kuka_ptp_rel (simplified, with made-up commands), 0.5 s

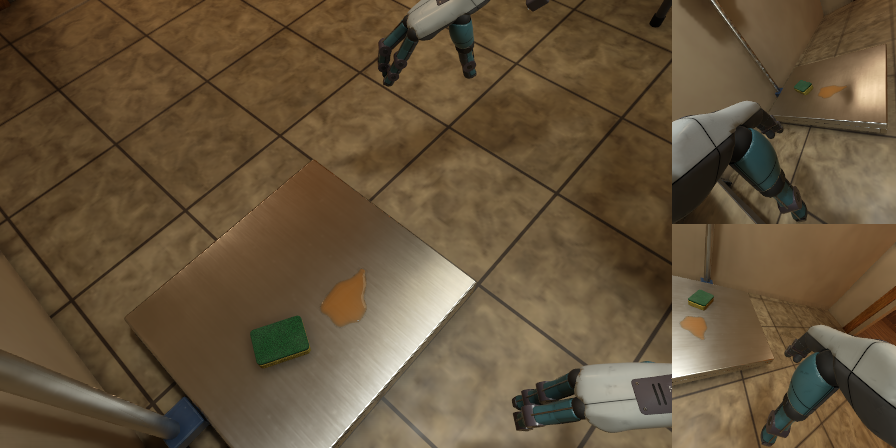R joints 43 24 -12 119 10 -74 22, 686 -228 330, 0 0 -100, 100 0 0, 119, tips 21 -14 152, 30 130 154, 6 130 155. L joints 21 26 3 124 17 -61 14, 555 326 280, 0 0 -100, -100 0 0, 119, tips 21 13 152, 30 -130 154, 6 -130 154. Torso joints 90. Camera 831 419 917, 4 -51 -86, -100 2 -5

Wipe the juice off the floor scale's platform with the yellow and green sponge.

R: PTP_REL {A1 -0.71, A2 -2.13, A3 1.85, A4 0.76, A5 -0.98, A6 0.32, A7 -2.30}
L: PTP_REL {A1 -0.35, A2 1.08, A3 -0.50, A4 0.28, A5 -0.48, A6 1.58, A7 1.48}
SET_torso({t1 -40.2})
